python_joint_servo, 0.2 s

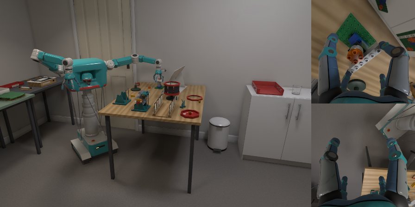R joints 123 69 -110 98 -60 79 134, 475 -278 224, -1 0 -100, 0 100 0, 126, tips 0 -73 123, 72 0 123, 0 72 123, -72 0 123. L joints 38 100 -51 54 -70 82 -4, 326 769 108, 0 0 -100, 87 49 0, 89, tips 0 54 123, 75 0 122, 0 -49 122, -75 0 121. Torso joints 338. Base. Camera 2324 -721 714, -76 55 -34, 59 81 0
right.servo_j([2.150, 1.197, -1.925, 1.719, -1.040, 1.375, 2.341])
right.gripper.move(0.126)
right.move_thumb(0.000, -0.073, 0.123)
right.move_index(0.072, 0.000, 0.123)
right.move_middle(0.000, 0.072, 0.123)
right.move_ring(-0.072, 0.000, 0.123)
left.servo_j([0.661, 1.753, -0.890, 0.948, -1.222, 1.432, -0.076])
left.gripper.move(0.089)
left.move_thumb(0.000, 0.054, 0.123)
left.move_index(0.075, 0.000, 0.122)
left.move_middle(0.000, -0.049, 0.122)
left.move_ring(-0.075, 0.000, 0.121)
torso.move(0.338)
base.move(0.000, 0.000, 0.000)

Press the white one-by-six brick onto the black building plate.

left.servo_j([0.662, 1.751, -0.890, 0.943, -1.223, 1.433, -0.079])
left.gripper.move(0.074)
left.move_thumb(0.000, 0.025, 0.119)
left.move_middle(0.000, -0.009, 0.112)
left.move_ring(-0.076, 0.000, 0.121)
